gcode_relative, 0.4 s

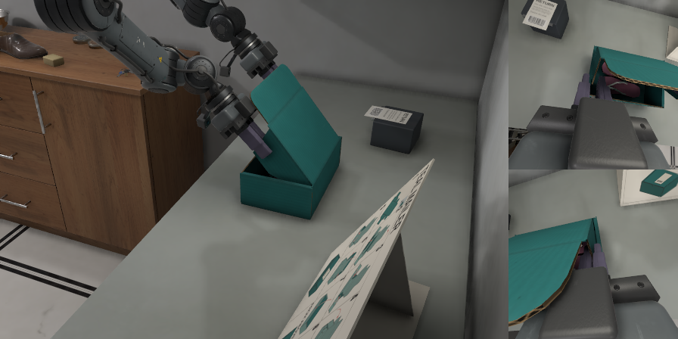R 328 -69 147, 71 -13 -70, -21 -98 -3, 6. L 336 167 190, 71 -12 -70, -18 -98 -1, 16. Base. Camera 478 -994 670, -16 84 -52, 98 19 0

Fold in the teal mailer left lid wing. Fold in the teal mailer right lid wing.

T1 G91 G1 X0.0 Y0.0 Z0.0 A0.0 B0.0 C0.0 S0.3
T2 G91 G1 X39.7 Y5.0 Z63.9 A14.3 B2.3 C-18.4 S56.2
